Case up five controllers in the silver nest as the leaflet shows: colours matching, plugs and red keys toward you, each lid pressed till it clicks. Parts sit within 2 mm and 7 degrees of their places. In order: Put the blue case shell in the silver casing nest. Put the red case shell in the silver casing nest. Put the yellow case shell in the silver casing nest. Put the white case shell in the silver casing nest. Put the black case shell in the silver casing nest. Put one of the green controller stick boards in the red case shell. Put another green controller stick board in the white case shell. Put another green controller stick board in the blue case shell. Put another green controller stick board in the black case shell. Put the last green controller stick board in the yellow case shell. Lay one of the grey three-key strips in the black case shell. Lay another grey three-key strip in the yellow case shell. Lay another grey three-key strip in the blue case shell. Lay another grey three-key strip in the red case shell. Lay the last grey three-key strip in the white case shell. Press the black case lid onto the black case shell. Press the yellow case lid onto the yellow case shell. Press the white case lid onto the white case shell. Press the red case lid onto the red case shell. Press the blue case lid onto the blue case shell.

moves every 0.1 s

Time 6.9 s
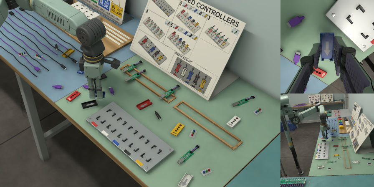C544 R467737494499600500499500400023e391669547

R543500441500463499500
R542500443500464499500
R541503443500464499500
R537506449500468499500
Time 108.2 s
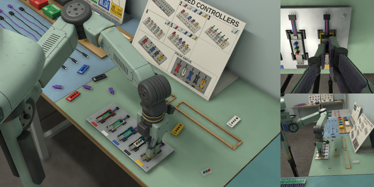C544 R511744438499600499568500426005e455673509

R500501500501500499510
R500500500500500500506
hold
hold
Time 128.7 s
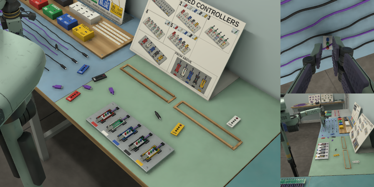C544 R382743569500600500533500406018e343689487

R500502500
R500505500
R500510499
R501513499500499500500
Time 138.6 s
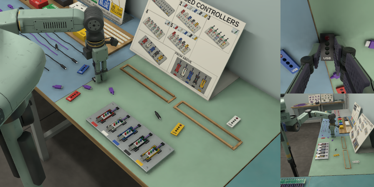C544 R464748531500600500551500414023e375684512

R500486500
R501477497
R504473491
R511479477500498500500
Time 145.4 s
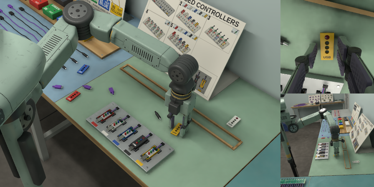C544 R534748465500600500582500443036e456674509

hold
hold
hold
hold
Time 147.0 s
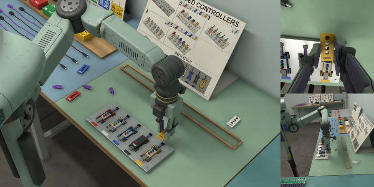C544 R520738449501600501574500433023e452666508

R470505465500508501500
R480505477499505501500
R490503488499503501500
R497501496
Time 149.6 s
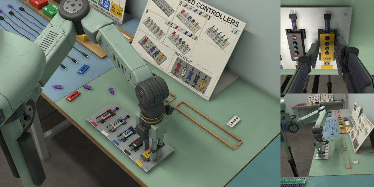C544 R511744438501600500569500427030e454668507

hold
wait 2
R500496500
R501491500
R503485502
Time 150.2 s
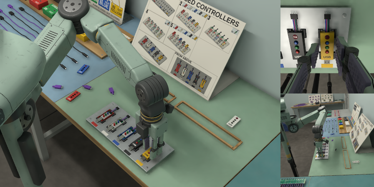C544 R511742438501600500569500427030e454667507

R509483505500500501506
R523487511
R537495518500499500500
R548500524
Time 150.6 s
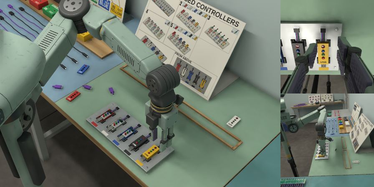C544 R520737443500600500569500428036e456666506

R555500527
R558500528500499500500
R560500529
R559501530501499499500
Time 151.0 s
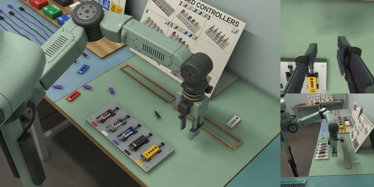C544 R541737453499600499570500428036e466670501

R560501530
R558502529501499499500
R559505528501498499500
R553510526
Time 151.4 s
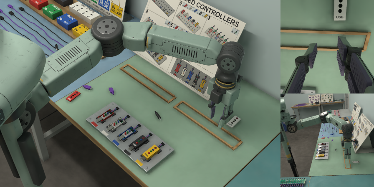C544 R566738466499600499571500429036e482677488

R544513521
R529512514
R516508507
R507503503
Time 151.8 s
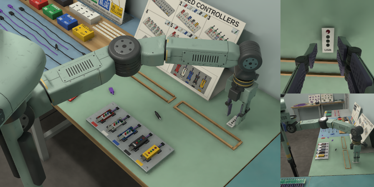C544 R581742473499600499572501430036e492683475

hold
hold
R500500501
hold
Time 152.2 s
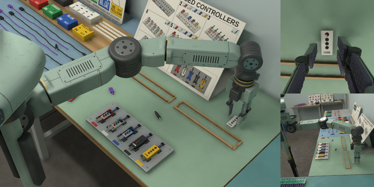C544 R582743474500600500571500430036e492683475

hold
R500502500
R500505500
R499510500
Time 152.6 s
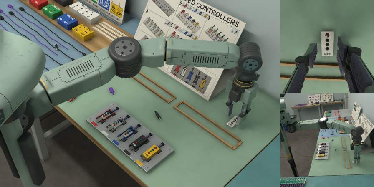C544 R582744474500600500571500430036e492683475

R499513500
R500512500
R500508499500500500477
hold
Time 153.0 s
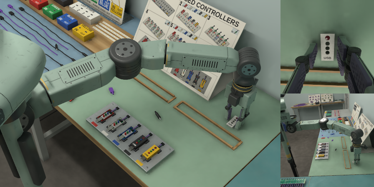C544 R582748474500600500572500430033e492685476

R500500500
hold
hold
hold
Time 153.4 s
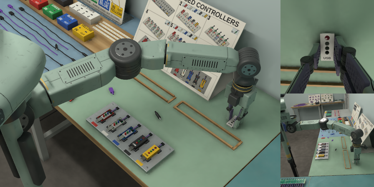C544 R582748474500600500572500430023e492685476

R500500500
hold
R500499500
R500494500
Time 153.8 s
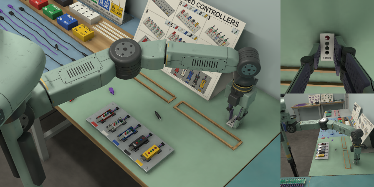C544 R582748474500600500572500430023e492685476

R499486500
R496477500
R490472499
R474479499
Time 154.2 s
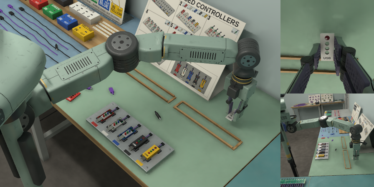C544 R579738473500600501571500430023e490681478

R456491498
R441498498
R434499497499501501500
R430500496
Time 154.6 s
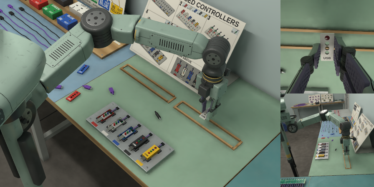C544 R558737472501600501571500430023e471673498

R429501496498501501500e445492536
R431501497e446495530
R429500497499501502500
R430500496
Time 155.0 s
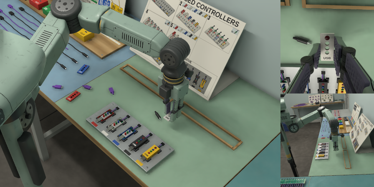C544 R524737471501600501570500428023e447669511

R430501496
R431501496499501501500
R432502496
R437504497e445501505
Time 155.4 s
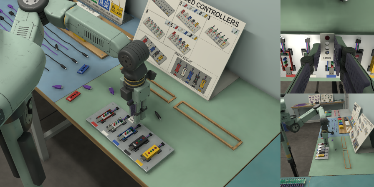C544 R496738469501600501569500428023e422666517

R448505497500501502500e454504503
R465504498e469502501
R482503499
hold
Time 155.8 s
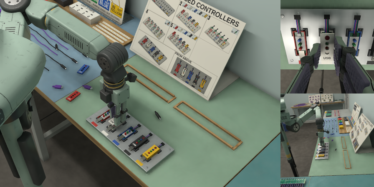C544 R483739469500600501569501427023e408666517

R498501500499500500500
R500500500
hold
hold
R500501500
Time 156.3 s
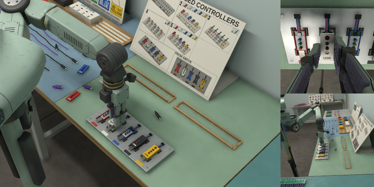C544 R483739469500600500569500427023e407667517

R500502500
R500505499
R500508499
R500507500501500500500
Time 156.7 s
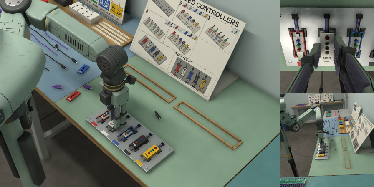C544 R483742468500600500569500427023e408668517

R500505500
R500504500
R500504500
R500505500
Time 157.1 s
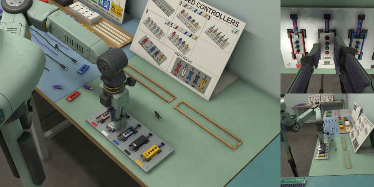C544 R483744468500600501569501427023e408668518

R500506500
R500507500
R500508500
R500506500
R500504500499500500510
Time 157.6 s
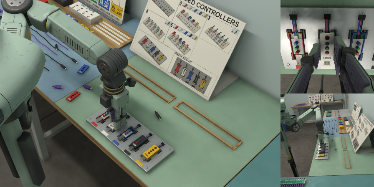C544 R483744468500600501569501427023e409668518

R500502500499500500507
R500499500
hold
hold
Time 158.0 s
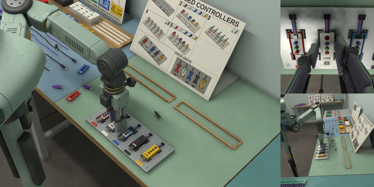C544 R483744468500600500569500427030e408669518

hold
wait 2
R500496500
R499491501
R497485503
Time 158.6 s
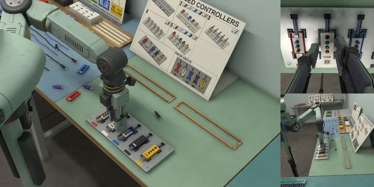C544 R482742469500600500569500427030e407668517

R492483507500499500506
R480488518500498500500
R468495529500497500500
R458499539500496500500
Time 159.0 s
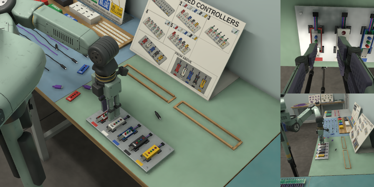C544 R477737474500600500570500429036e393667515

R451501544500495500500e427515477
R449502546500494501500e430517472
R449505546500494501500
R454510542500495501500
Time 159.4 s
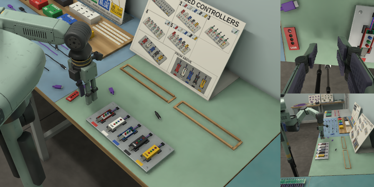C544 R454738495501600500576499435036e363674504

R461514536501496501500
R475511523
R487507513501499501500
R495504505
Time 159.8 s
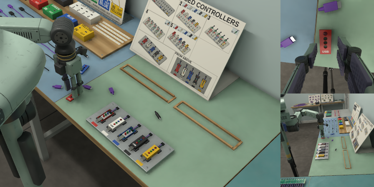C544 R442743505500600500578500438036e352678495

hold
hold
hold
R501502500
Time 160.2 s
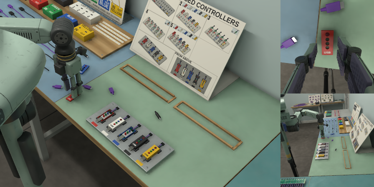C544 R441743506500600500579500438036e352678495

R500505500
R500509500
R500512500
R500511500
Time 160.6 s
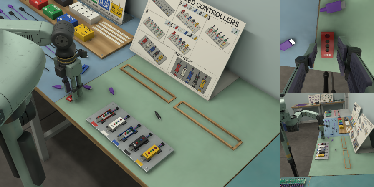C544 R441746506500600500579500438036e352679496

R500507500500500499477
R500503500
R500501500
hold
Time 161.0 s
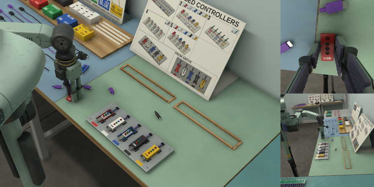C544 R441748506500600500579500438024e352681496

hold
hold
hold
hold
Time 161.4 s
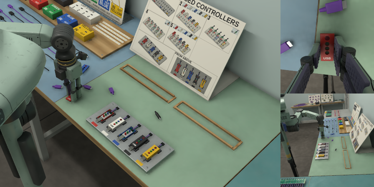C544 R441748506500600500579500438023e352681495

R500499500
R500493500
R501486499
R503477497
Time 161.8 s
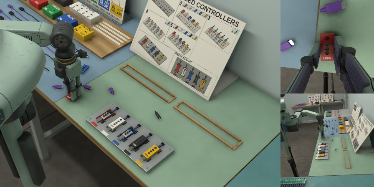C544 R441746506501600501578500438023e352679495

R508473493500501501500
R521480482500503501500
R535492471499505500500
R545499462499506500500
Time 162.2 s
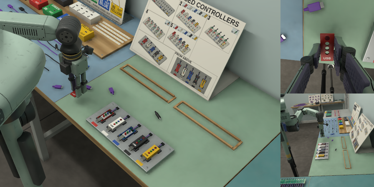C544 R448738500500600501577501436023e360673501

R550501457500507500500e560492536
R547504460500506499500
R541505465499505499500
R527504477499504499500
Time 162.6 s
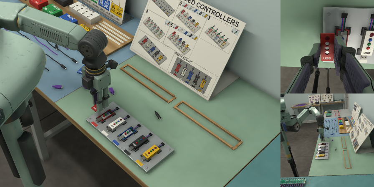C544 R469739482499600501570501429023e386669513

R514503487
R505501496
hold
R500500500
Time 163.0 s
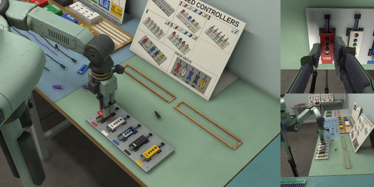C544 R473739479500600500569500427023e391669515

hold
hold
R500501500
R500503500
R500506500
